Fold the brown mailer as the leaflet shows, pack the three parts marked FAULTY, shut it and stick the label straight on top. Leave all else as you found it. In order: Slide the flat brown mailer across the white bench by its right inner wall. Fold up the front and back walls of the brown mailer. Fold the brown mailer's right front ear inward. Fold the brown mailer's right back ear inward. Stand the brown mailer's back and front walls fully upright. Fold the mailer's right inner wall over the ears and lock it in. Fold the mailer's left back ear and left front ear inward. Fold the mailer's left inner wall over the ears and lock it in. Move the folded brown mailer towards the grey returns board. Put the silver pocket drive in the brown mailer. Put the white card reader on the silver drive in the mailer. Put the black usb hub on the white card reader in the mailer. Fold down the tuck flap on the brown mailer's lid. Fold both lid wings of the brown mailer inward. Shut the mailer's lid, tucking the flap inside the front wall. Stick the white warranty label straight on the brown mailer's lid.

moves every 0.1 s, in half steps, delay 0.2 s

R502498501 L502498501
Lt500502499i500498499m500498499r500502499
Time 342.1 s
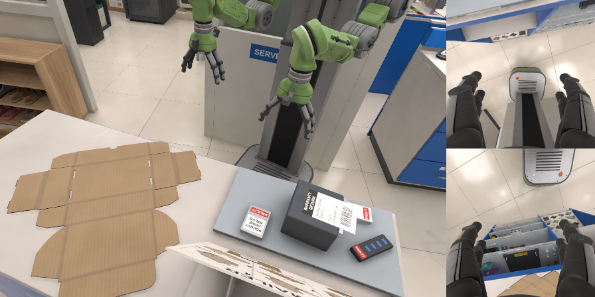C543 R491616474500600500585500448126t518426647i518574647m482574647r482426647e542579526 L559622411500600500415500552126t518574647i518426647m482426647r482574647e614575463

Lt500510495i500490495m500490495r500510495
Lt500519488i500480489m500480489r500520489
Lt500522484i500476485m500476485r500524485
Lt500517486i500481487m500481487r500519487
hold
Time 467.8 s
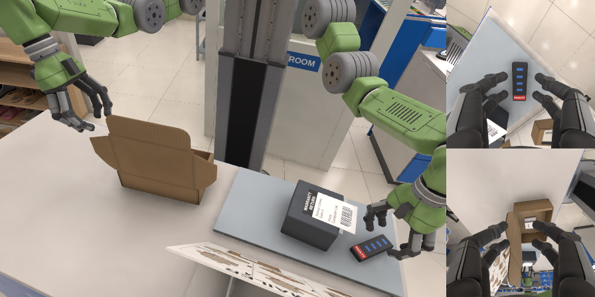C543 R434597373538591487534499594040t518472646i518528646m482528647r482472647e452558444 L602632324500600500536500407046t518531646i518469647m482469647r482531647e584573399

L499524502
hold
hold
hold
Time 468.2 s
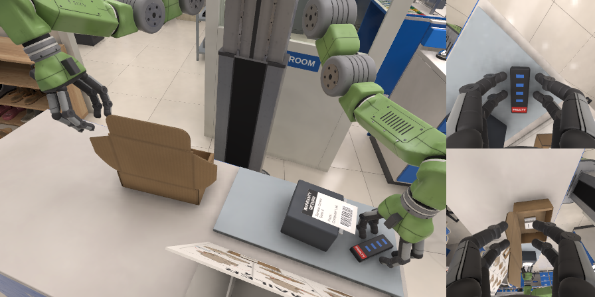C543 R434597373538591487534499594040t518472646i518528646m482528647r482472647e452558444 L601639324500600500536500407046t518531646i518469647m482469647r482531647e583574400

L499498502
hold
Lt500496501i500506500m500505500r500495500
hold
Lt500495500i500506500m500505500r500495500
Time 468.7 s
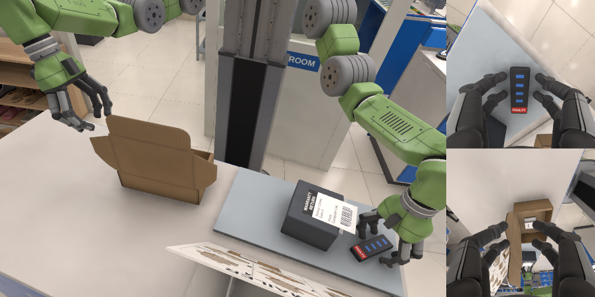C543 R434597373538591487534499594040t518472646i518528646m482528647r482472647e452558444 L601639324500600500537499407044t518531646i518470647m482470647r482530647e583574399

Lt500494500i500506500m500505500r500495500
Lt500494500i500506500m500505500r500495500
Lt500494500i500506500m500505500r500495500
Lt500498499i500503499m500502499r500498499
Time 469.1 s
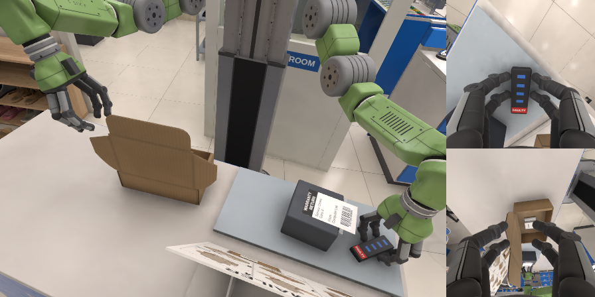C543 R434597373538591487534499594040t518472646i518528646m482528647r482472647e452558444 L601639324500600500536499407031t518524647i518477647m482476647r482524647e583574400

Lt500493497i500510496m500509497r500491497
Lt500488495i500518493m500517494r500484494
Lt500484495i500522492m500521493r500479493
Lt500485495m500520493r500480493
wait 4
L498498504
hold
hold
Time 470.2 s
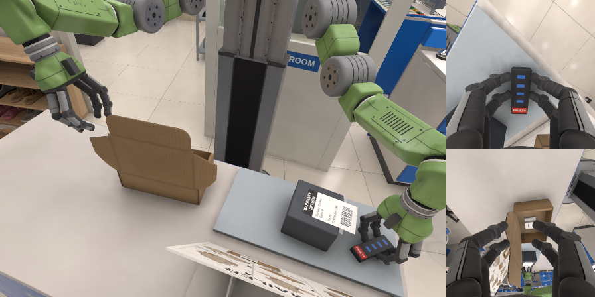C543 R434597373538591487534499594040t518472646i518528646m482528647r482472647e452558444 L601639324500600500536500407028t518523646i518478646m482477646r482522646e583574400

hold
L502464501
L504430502
L501402503
L490396510502498501500
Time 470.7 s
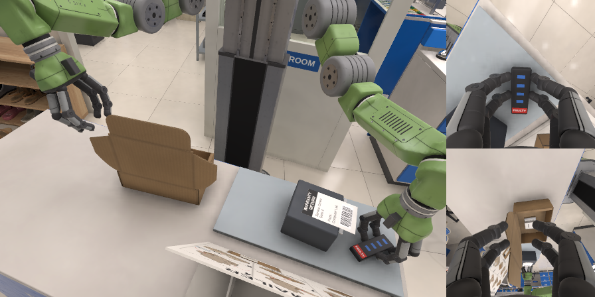C543 R434597373538591487534499594040t518472646i518528646m482528647r482472647e452558444 L602633324500600499537499407028t518523646i518478646m482477646r482522646e583573400

L458412522502492501500
L428442540502484501500
L407472552502478501500
L398488556502476501500
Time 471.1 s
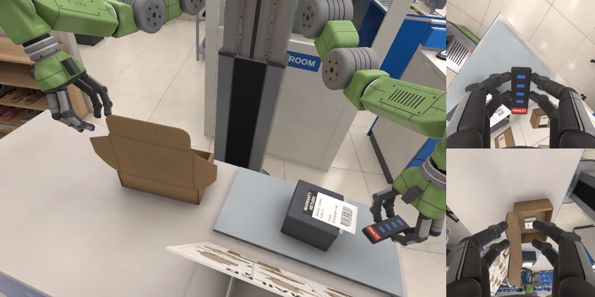C543 R434597373538591487534499594040t518472646i518528646m482528647r482472647e452558444 L594616328500600499542499409028t518523646i518478646m482477646r482522646e580570403

L396498557502476501500
L396500557502476501500
Re499502497 L396500557502476501500e465508547
L397500558502476501500
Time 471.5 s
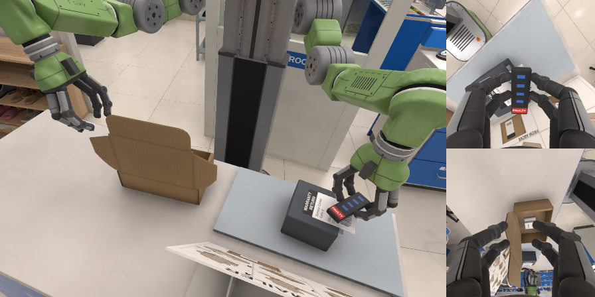C543 R434597374538591487534499594040t518472646i518528646m482528647r482472647e452558444 L576614337500600499555499416028t518523646i518478646m482477646r482522646e572575413

L398500556502476501500
L398502556502474501500
L398498556502474501500
L398500556502476501500
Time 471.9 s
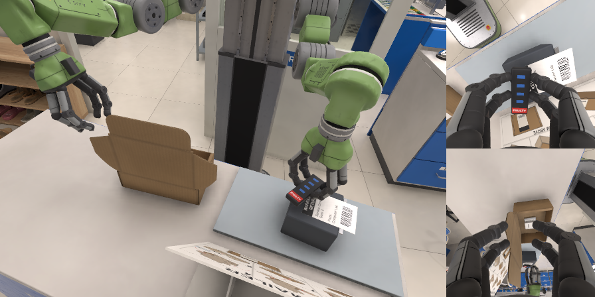C543 R434597374538591487534499594040t518472646i518528646m482528647r482472647e452558444 L554614349501600499569499427028t518523646i518478646m482477646r482522646e566577422

L398500556502476501500
L398500556499476502500
L398500553499476502500
L396500548501478503500
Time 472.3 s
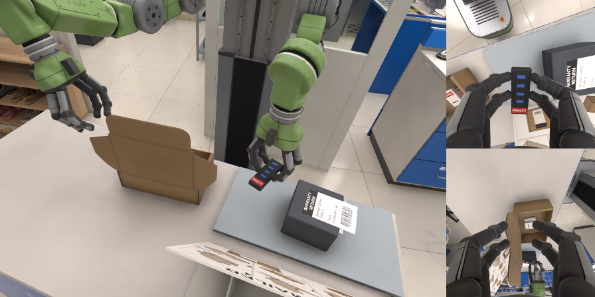C543 R433597373538591487534499594040t518472646i518528646m482528647r482472647e452558444 L530615361501600499582499443028t518523646i518478646m482477646r482522646e561579427

L394504540502478501500
L392506534502478501500
L391506529501478503500
L391508527501478503500
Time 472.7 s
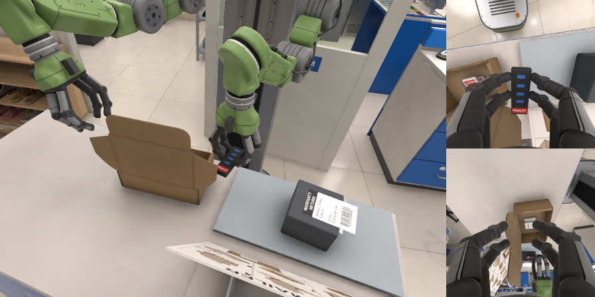C543 R434597374538591487534499594040t518472646i518528646m482528647r482472647e452558444 L511615369501600500589499455028t518523646i518478646m482477646r482522646e552580426

L391508527499478502500
L395512524499480502500
L417534518499484502500
L445558508501490503500
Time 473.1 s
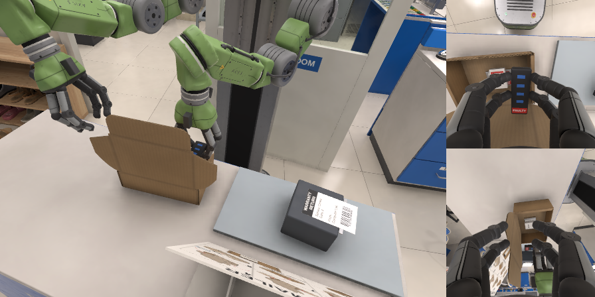C543 R433597374538591487534499594040t518472646i518528646m482528647r482472647e452558444 L485618375501600500596499472028t518523646i518478646m482477646r482522646e539581423

L475570500
L493566496
L502550496498500504500
L504534497
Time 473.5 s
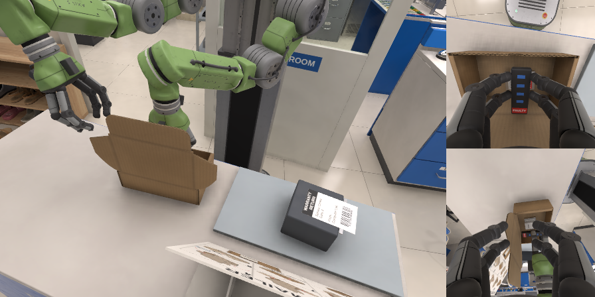C543 R433597374539591487534499594040t518472646i518528646m482528647r482472647e452558444 L477631376501600501597499476028t518523646i518478646m482477646r482522646e536583422

L504516500
hold
hold
hold
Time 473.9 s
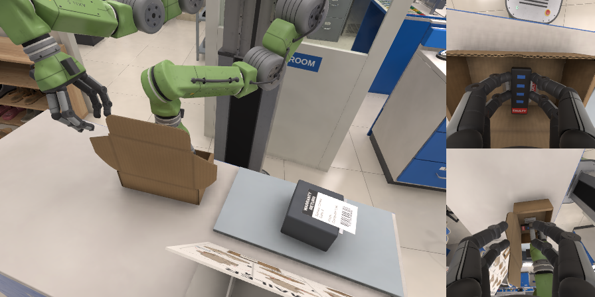C543 R433597374539591487534500594040t518472646i518528646m482528647r482472647e452558444 L477636376500600500597500476028t518523646i518478646m482478646r482522646e537584423

Rt500502500i500498500m500498500r500502500 Lt500489496i500516494m500515495r500485495
Rt500504499i500493499m500493498r500508498 Lt500496499i500506499m500505499r500495499
Rt500501500i500499500m500498500r500502500 Lt500501500i500499500m500499500r500501500
Rt500505499i500493498m500492498r500508498 Lt500501500i500499500m500499500r500501500
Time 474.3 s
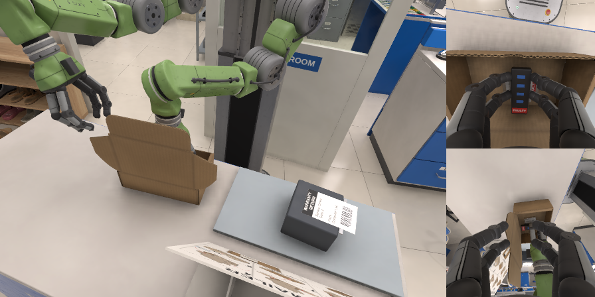C543 R433597374539591487534499594034t518474646i518524646m482524646r482476646e452558444 L477636375500600500597500476030t518523646i518477647m482477646r482523646e537584423

Rt500500501i500502501m500502501r500498501 Lt500502500i500499500m500499500r500502500
Lt500502500i500498500m500498500r500502500
Lt500504500i500495500m500496500r500504500
Rr500498500 Lm500496500r500504500
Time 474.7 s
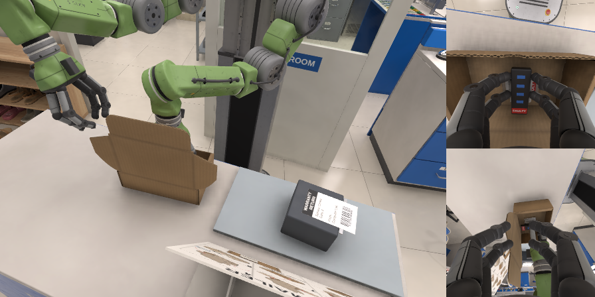C543 R433597374539591487534499594034t518475647i518525647m482524646r482476647e452558444 L477636375500600500597500476035t518526647i518475647m482474647r482525646e537584423

Rm500501500
L502498501
L502492501
L504456505
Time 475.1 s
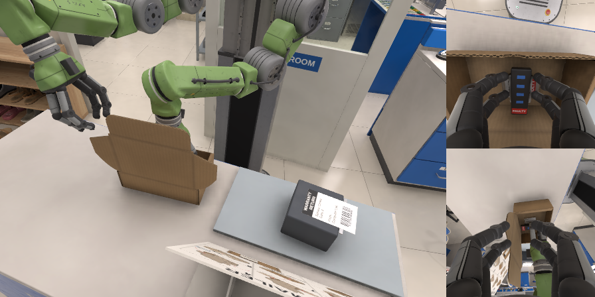C543 R433597374539591487534499594035t518475647i518526647m482526647r482474646e452558444 L477636375500600500597500476041t518529647i518471647m482471647r482529646e537584423

L507416508500502500500
L517402507498512504500
L529414502494522506500
L538436493492530507500
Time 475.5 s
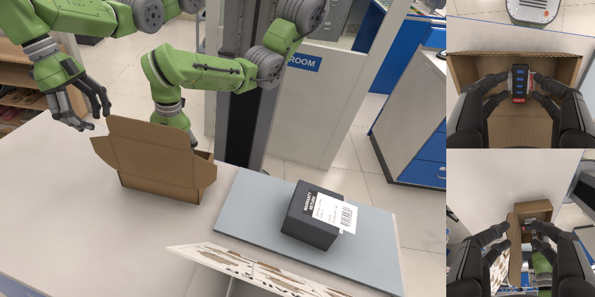C543 R433597374539591487534499594035t518475647i518526647m482526647r482474646e452558444 L478622376499600499596501473042t518529647i518471647m482471647r482529646e537582423

L543454489491534509500
L542466486491536509500
L542470486491536509500
L542470486491536509500
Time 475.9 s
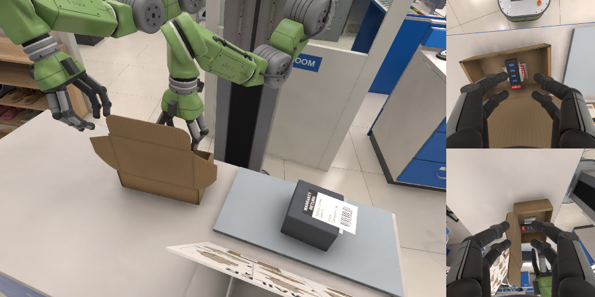C543 R433597374539591487534499594035t518475647i518526647m482526647r482474646e452558444 L487611374491599493586504448042t518529647i518471647m482471647r482529646e543583425

L541470488491534509500
L539472487491534509500
L540472486491534509500
L538474485492536510500
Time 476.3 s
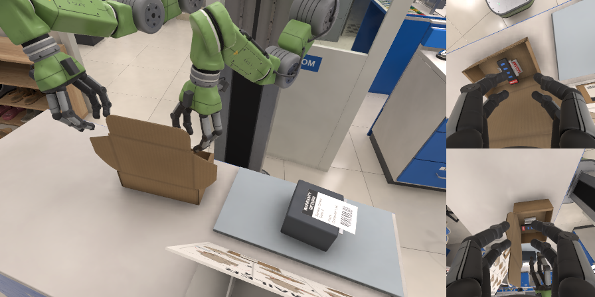C543 R433597374539591487534499594035t518475647i518526647m482526647r482474646e452558444 L494605371482598490569505428042t518529647i518471647m482471647r482529646e549584426

R503492499499500502500 L535476483492536510500
R509462489503496511500 L531480481493536508500
R517428477506490522500 L529482477493536508500
R526408469508488527500 L525486475493536508500
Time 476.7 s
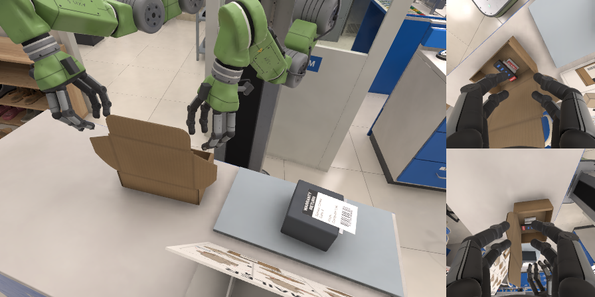C543 R434592372534593488532500595035t518475647i518526647m482526647r482474646e452556443 L501601367473596491548505412042t518529647i518471647m482471647r482529646e554583426

R534410468509488530500 L523488471494536506500
R549430470508490527500 L519490469496536507500
R561452472507494524500 L516490468496536507500
R571474475505498519500 L513492468497538505500
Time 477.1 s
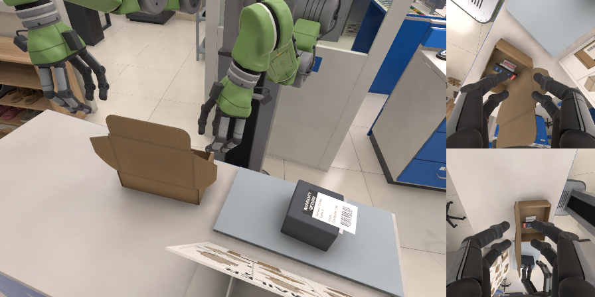C543 R440578366518598495525500597035t518475647i518526647m482526647r482474646e458541436 L504598361467594495526504404042t518529647i518471647m482471647r482529646e556581422

R574488477505498516500 L509494466497538505500
R578496479505500516500 L509496466497536505500
R572496481505500516500 L509496466496536507500
R548498488 L509494466496536507500
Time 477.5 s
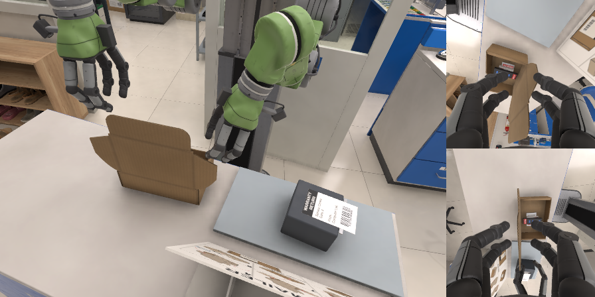C543 R455574361504600499524499597035t518475647i518526647m482526647r482474646e467538432 L506598354463593503499503400042t518529647i518471647m482471647r482529646e556577415

L508496468497534505500
L503496481498522504500
hold
hold
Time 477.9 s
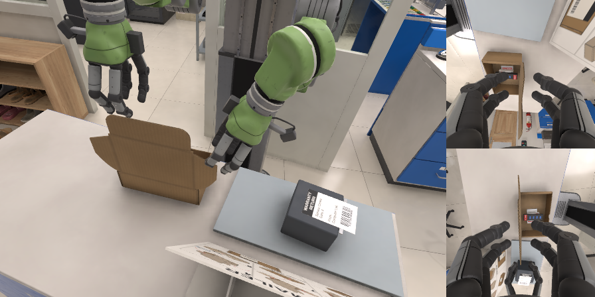C543 R461574359500600501524499597035t518475647i518526647m482526647r482474646e471538431 L508597347460591511476501403042t518529647i518471647m482471647r482529646e556572408

hold
hold
hold
L502500501
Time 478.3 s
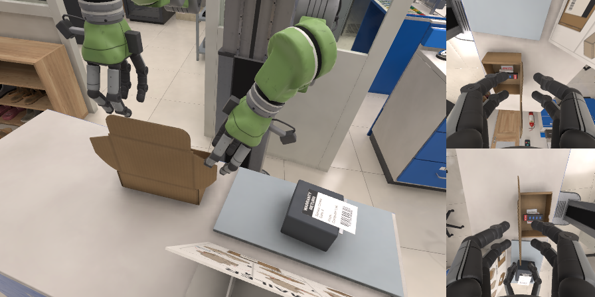C543 R460574359500600501524499597035t518475647i518526647m482526647r482474646e471538431 L508597348460591510476500403042t518529647i518471647m482471647r482529646e556572408

L502500501
Re501484503 Le500484500
hold
L501498503
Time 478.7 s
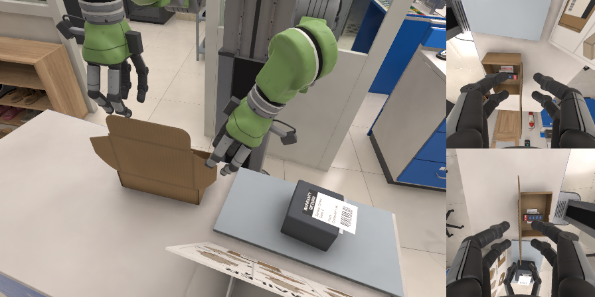C543 R460574359500600501524499597035t518475647i518526647m482526647r482474646e471536431 L508597347460591510476501403042t518529647i518471647m482471647r482529646e556572408

hold
R501498503
R502498501 L502498501 B500499501
R504498502 L504498500 B500497501
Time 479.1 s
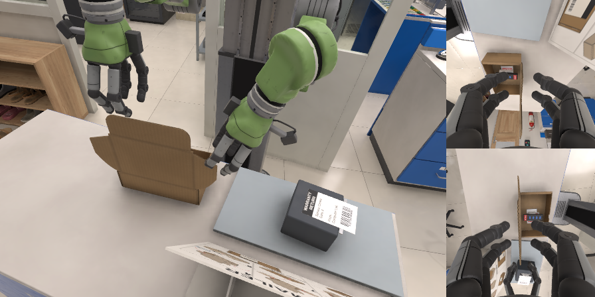C543 R461574359500600501524499597035t518475647i518526647m482526647r482474646e471535432 L508597347460591510476501403042t518529647i518471647m482471647r482529646e557571408

R505500503 L506498501500502500500 B500495502
R507498504500502500500 L506498501 B501493503
R508498502 L507498499 B501492504
R511498501 L510498499498502499500 B501490504
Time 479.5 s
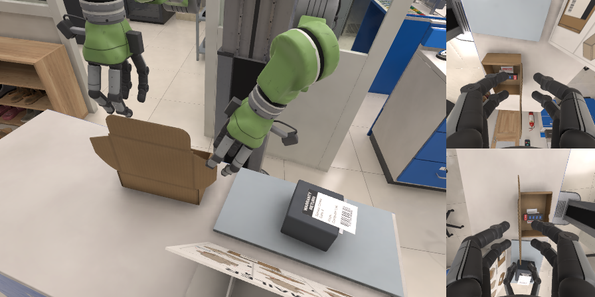C543 R461574359500600501524499597035t518475647i518526647m482526647r482474646e470535432 L508597347460591510476501403042t518529647i518471647m482471647r482529646e556571408

R513500501500502500500 L511500497 B500489505
R515498502 L513500498500502500500 B501488505
R514498503500502500500 L515498497500502500500 B501487506
R515498502500502500500 L515496497500502500500 B501485506
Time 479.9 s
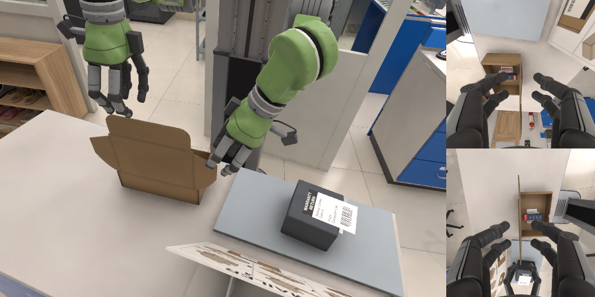C543 R461574359500600501524499597035t518475647i518526647m482526647r482474646e468536432 L508597347460591510476500403042t518529647i518471647m482471647r482529646e553570410

R516500500500504500500 L516498495500502500500 B500485507
R518500501 L516498495500504500500 B501484507
R520498502498502499500 L518498496 B501484507
R521498500498502499500 L519498495 B501483507
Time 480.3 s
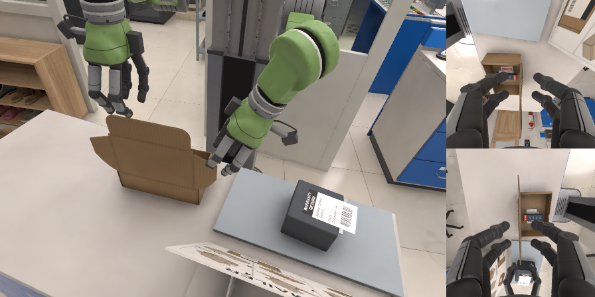C543 R461574359500600501524499597035t518475647i518526647m482526647r482474646e464536432 L509597347460591510476500403042t518529647i518471647m482471647r482529646e550569411

R519500499500504500500 L519500495501502498500 B501483508
R521498500 L519498495500504500500 B501482508
R518498501500504500500 L516498495500504500500 B501483508
R518498501 L516498495 B501483507
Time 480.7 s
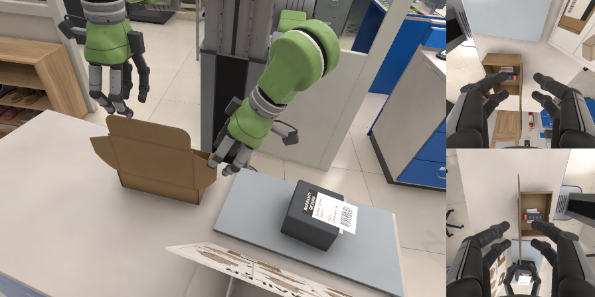C543 R461574359500600501524499597035t518475647i518526647m482526647r482474646e460536432 L509597347460591510476501403042t518529647i518471647m482471647r482529646e546567412

R518498501 L518498496498502499500 B501484507
R518498501500502500500 L518498496498502499500 B501484507
R516500500 L516498495500504500500 B501485507
R518500501500504500500 L516498495 B501486506
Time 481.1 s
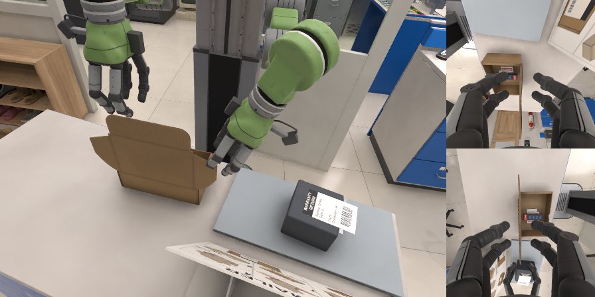C543 R461574359500600501523499597035t518475647i518526647m482526647r482474646e457536432 L509597347461591510477500403042t518529647i518471647m482471647r482529646e543566414

R515498502 L514498496500502500500 B501487505
R513498501 L513498498 B501488505
R511498501 L512498500498502499500 B500490505
R511498501498502499500 L510498499 B500491504
